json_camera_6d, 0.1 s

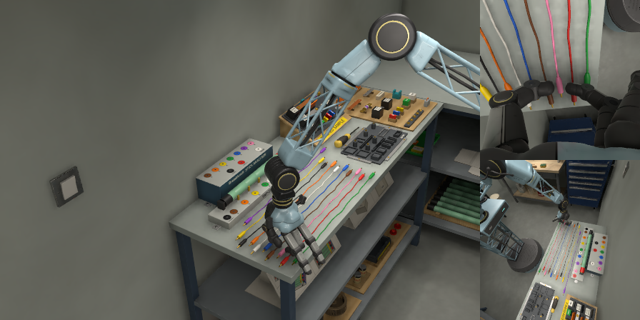R 135 274 1600, 6 85 53, 67 36 -65, 18, tips 0 -22 158, 30 124 157, 0 20 160, -30 124 157. Base. Camera 1099, -7 -85 -52
{"arm": {"position": [0.135, 0.274, 1.600], "rotation": [0.740, -0.395, 0.544, 0.669, 0.356, -0.652], "gripper": 0.018, "thumb": [0.000, -0.022, 0.158], "index": [0.030, 0.124, 0.157], "middle": [0.000, 0.020, 0.160], "ring": [-0.030, 0.124, 0.157]}, "base": [0.000, 0.000, 0.000]}

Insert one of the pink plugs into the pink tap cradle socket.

{"arm": {"position": [0.136, 0.284, 1.606], "rotation": [0.740, -0.394, 0.545, 0.669, 0.358, -0.651], "gripper": 0.018, "thumb": [0.000, -0.022, 0.158], "index": [0.030, 0.124, 0.157], "middle": [0.000, 0.020, 0.160], "ring": [-0.030, 0.124, 0.157]}, "base": [0.000, 0.000, 0.000]}
